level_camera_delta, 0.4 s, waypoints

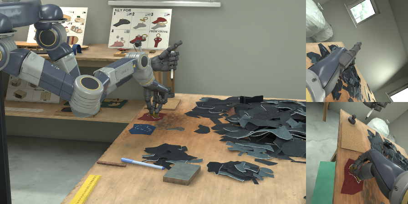R 2 512 1823, 0 100 0, 64 1 77, 2, tips 16 38 124, 24 54 125, 6 56 125, -10 40 63, -21 40 57. L 99 325 1981, 42 -28 -87, -89 7 -45, 0, tips 66 -94 80, 23 -47 59, 5 -44 53, -12 -42 47, -29 -42 45. Base. Camera 532, 0 25 97, 100 0 0

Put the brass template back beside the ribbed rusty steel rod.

R499459493500503500498t502514495i498492497m500491496r500500496l500500498 Lt498499500i500499498m500498500r500498499l500499500 B500500500
